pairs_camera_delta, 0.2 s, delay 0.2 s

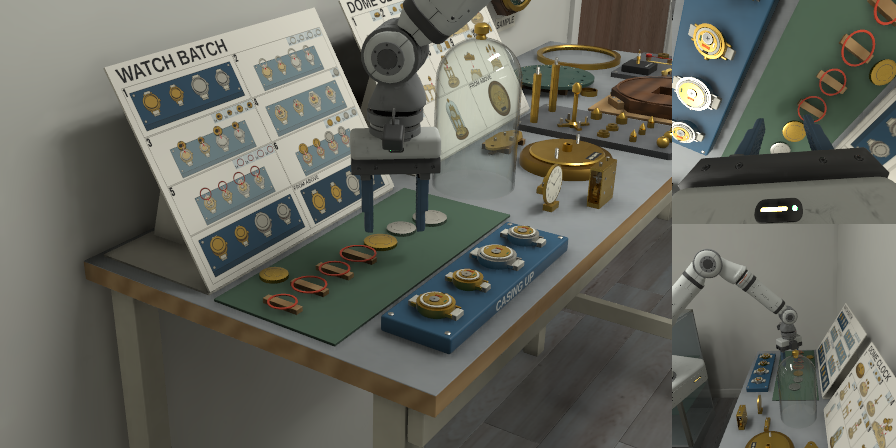R 76 -4 1238, 2 91 41, -100 2 0, 55. Camera 565, -1 -91 -41

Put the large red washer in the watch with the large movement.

position x=-47 y=+20 z=+7 rotation rx=-0.1 ry=-7.9 rz=-3.5
